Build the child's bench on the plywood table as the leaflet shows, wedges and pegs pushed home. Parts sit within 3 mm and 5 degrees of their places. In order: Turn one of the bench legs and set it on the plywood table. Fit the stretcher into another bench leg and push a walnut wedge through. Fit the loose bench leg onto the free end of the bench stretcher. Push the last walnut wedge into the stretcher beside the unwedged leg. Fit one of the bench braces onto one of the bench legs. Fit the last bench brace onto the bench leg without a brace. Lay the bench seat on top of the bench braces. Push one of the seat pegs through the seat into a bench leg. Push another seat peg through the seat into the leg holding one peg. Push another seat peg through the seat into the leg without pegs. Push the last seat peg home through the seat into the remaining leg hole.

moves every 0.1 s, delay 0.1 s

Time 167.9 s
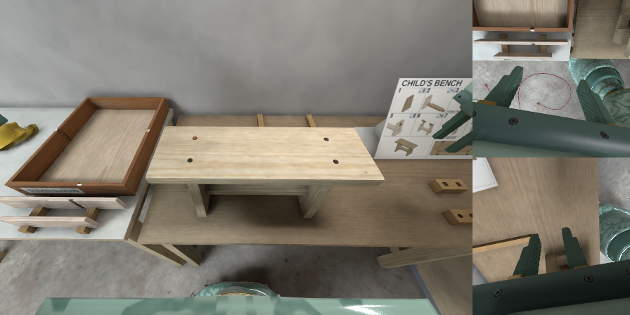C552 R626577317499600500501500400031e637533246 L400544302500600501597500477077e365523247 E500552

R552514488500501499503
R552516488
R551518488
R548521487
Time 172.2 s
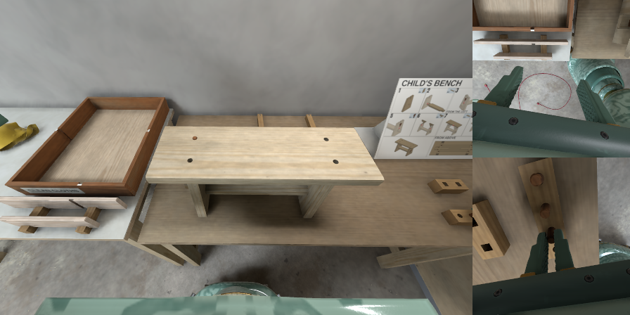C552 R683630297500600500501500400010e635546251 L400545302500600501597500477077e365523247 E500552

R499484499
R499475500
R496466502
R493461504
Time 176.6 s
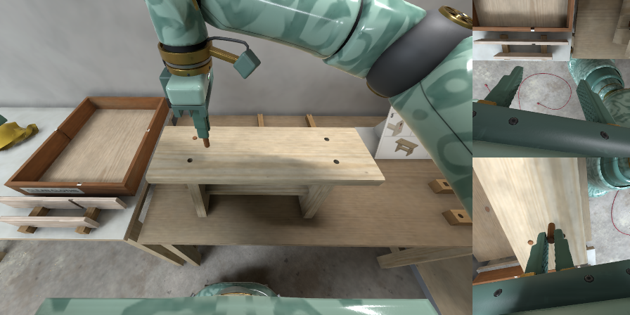C552 R480564312501600501500501400010e549524306 L400544302500600500597500477077e365523247 E500552

R491506494
hold
hold
hold
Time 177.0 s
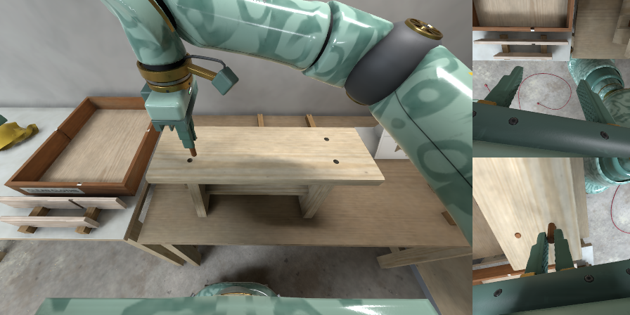C552 R476567310500600501500501400010e547525306 L400544302500600501597500477077e365523247 E500552

R498502500
R496504500
R494506500
R493507499
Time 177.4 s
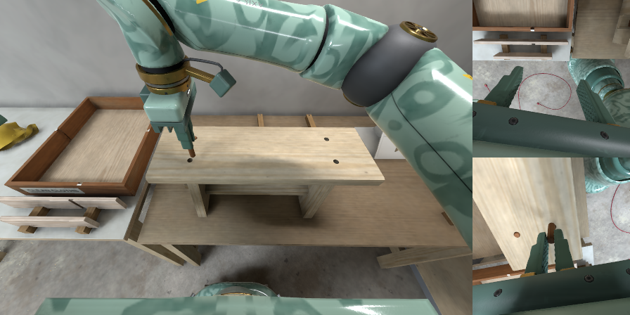C552 R474568311500600500500500400010e545526305 L400544302500600501597500477077e365523247 E500552

R494507499
R497507500500500501500
R499507500
R500508500
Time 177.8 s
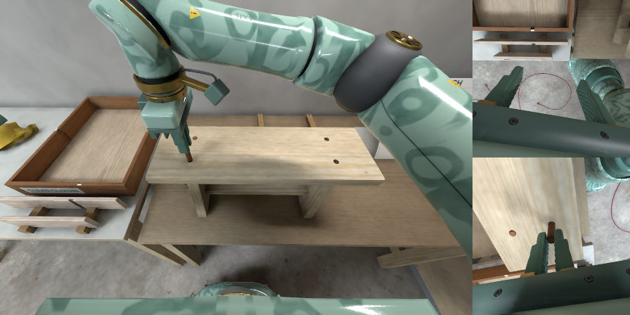C552 R473572310499600500500500400010e544529306 L400544302500600501597500477077e365523247 E500552

R500510500
R500513500
R500515500
R501515500
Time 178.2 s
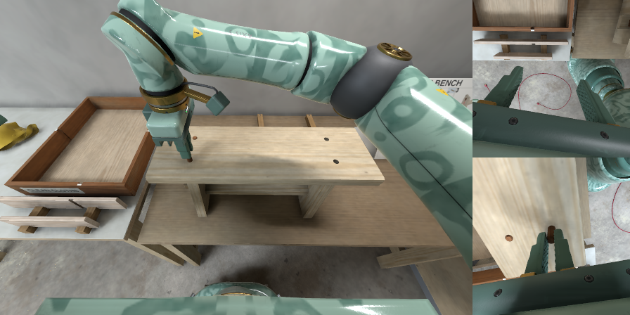C552 R472577311499600500500500400010e544532306 L400544302500600501597500477077e365523247 E500552

R501513500
R500508500
R500503500
hold
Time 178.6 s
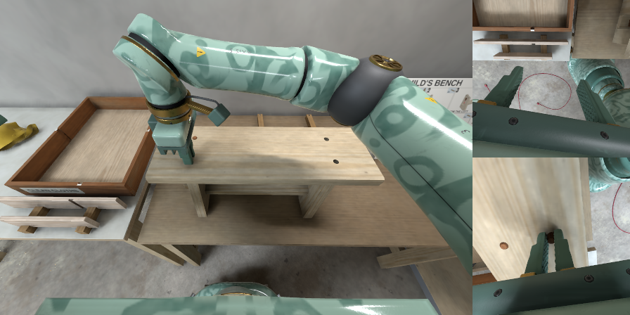C552 R473581310499600500500500400010e545535306 L400544302500600501597500477077e365523247 E500552

hold
R500500500500500500511
hold
hold
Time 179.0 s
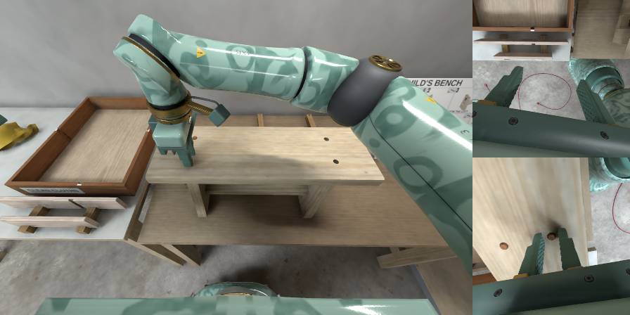C552 R473581310499600500500500400021e545535306 L400544302500600500597500477077e365523247 E500552

hold
R500498499
R501495499
R501493500
R500493500
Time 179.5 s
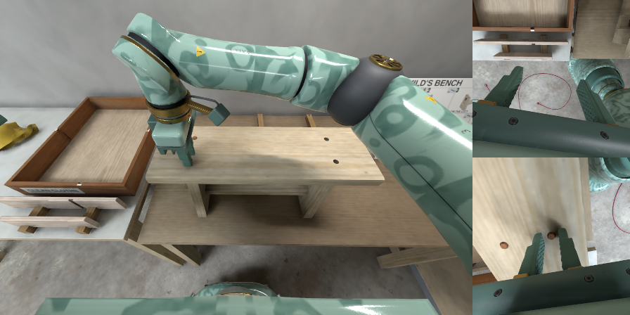C552 R473580310499600500500500400021e545534306 L400544302500600501597500477077e365523247 E500552

R500495499
R500498499
hold
R500500500500500500479
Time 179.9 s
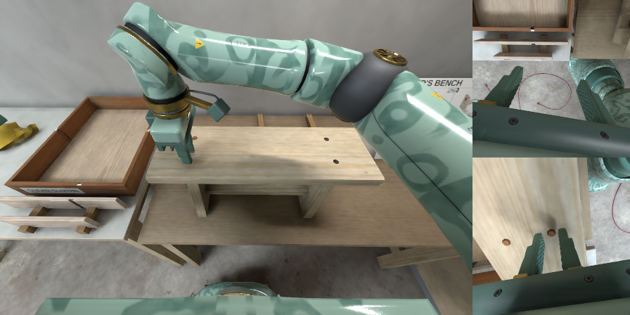C552 R473579310499600500500500400021e545533306 L400544302500600501597500477077e365523247 E500552

hold
hold
hold
hold
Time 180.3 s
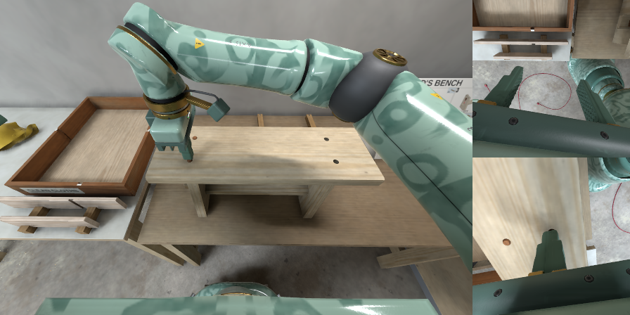C552 R473579311499600500500500400000e545533306 L400544302500600501597500477077e365523247 E500552

R500501499
R500502499
R501504500
R501505500e500507500
R500505500
